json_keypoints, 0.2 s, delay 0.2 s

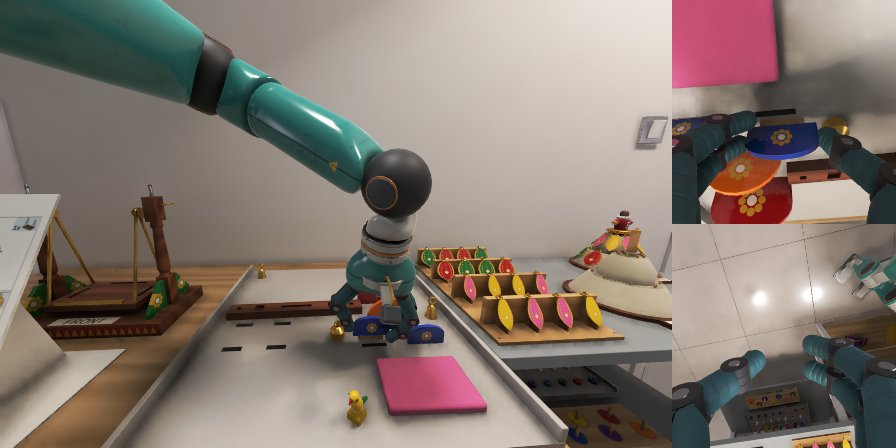R 363 -407 328, 1 1 -100, -65 76 0, 29, tips 0 -24 145, 12 23 146, -12 23 147. L 433 253 56, 20 25 -95, -67 74 5, 50, tips 0 35 145, 12 -29 146, -12 -36 147. Base. Head 46 11. Camera 174 67 284, 68 70 -20, 72 -70 0
{"right": {"points": [361.8, -408.6, 447.5, 379.3, -425.9, 327.5, 347.3, -388.3, 327.6], "thumb": [0.0, -23.7, 145.3], "index": [11.5, 22.7, 146.3], "middle": [-11.5, 22.9, 146.7]}, "left": {"points": [409.6, 224.0, 169.8, 409.8, 279.6, 57.9, 456.7, 227.3, 54.1], "thumb": [0.0, 34.6, 145.0], "index": [11.5, -29.4, 145.7], "middle": [-11.5, -36.3, 146.9]}, "base": [0.0, 0.0, 0.000], "head": [0.798, 0.200]}

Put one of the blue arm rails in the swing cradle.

{"right": {"points": [361.1, -408.3, 447.4, 378.6, -425.8, 327.4, 346.4, -387.9, 327.5], "thumb": [0.0, -23.9, 145.6], "index": [11.5, 23.0, 146.4], "middle": [-11.5, 23.3, 146.8]}, "left": {"points": [375.5, 273.5, 229.6, 369.0, 322.8, 117.0, 413.1, 290.5, 113.6], "thumb": [0.0, 24.0, 143.0], "index": [11.5, -27.0, 144.7], "middle": [-11.5, -21.5, 144.3]}, "base": [-0.3, 0.1, 0.000], "head": [0.796, 0.200]}
